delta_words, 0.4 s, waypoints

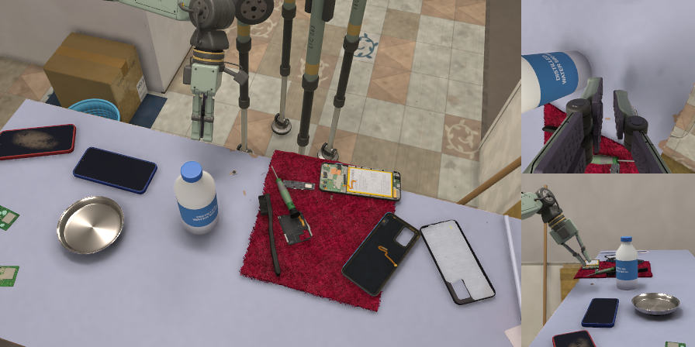R -118 771 646, -11 83 -54, 6 55 83, 10. Camera 886, 1 82 57, 100 -1 0

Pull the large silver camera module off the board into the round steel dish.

R right 14 down 7 near 4 tipaway 6 ccw 4 open 10
